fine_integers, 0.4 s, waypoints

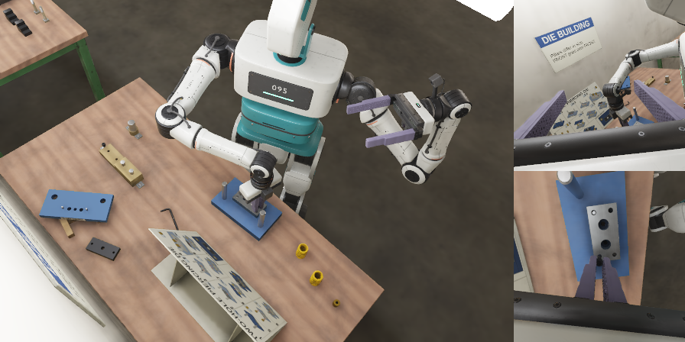R 395 36 87, -1 1 -100, -81 59 1, 12. L 282 251 491, 51 -85 -15, -85 -47 -22, 128. Base. Camera 1012 154 1283, -53 -12 -84, -32 94 7
39476,3627,8725,14298,-27944,-126,1168,28178,25104,49077,16656,-12092,16271,12800,0,0,0

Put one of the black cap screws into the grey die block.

39454,3627,6697,14308,-27944,-119,0,28171,25124,49074,16656,-12092,16273,12800,0,1,2
